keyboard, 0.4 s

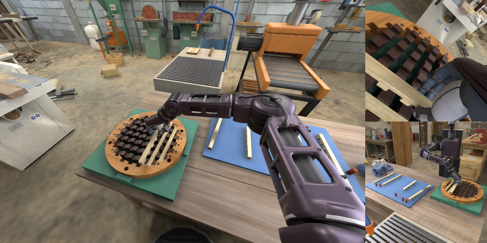R -118 435 365, -1 100 -1, -95 0 32, 12, tips 11 26 104, 20 50 105, 5 52 105, -9 36 47, -18 35 43. Base. Camera 531, 0 70 71, 100 0 0

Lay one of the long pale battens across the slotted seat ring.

> a8 f4 x12 middle 0 -1 -1
